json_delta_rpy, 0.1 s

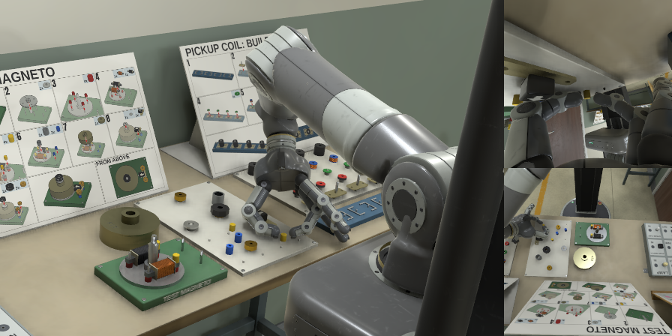R 502 -245 9, -57 42 -71, -71 -68 17, 17, tips 0 -21 156, 30 115 165, 0 19 160, -30 115 165. Camera -412 871 778, 62 -68 -40, -70 -71 11

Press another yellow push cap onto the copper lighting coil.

{"arm": {"grip": 0.18, "index": {"index_x": 0.0, "index_y": 1.4, "index_z": -1.3}, "ring": {"ring_x": 0.0, "ring_y": 0.4, "ring_z": -1.3}}}
